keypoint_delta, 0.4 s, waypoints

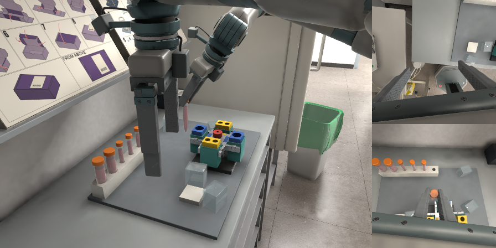R -10 341 843, -46 83 30, 54 0 84, 20. L -43 254 429, 0 100 0, 16 0 99, 128. Base. Camera 1484, -1 45 89, 100 2 0

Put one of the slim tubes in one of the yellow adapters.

R579492446509502516509501505 L500500500500500500500500500 B500500500
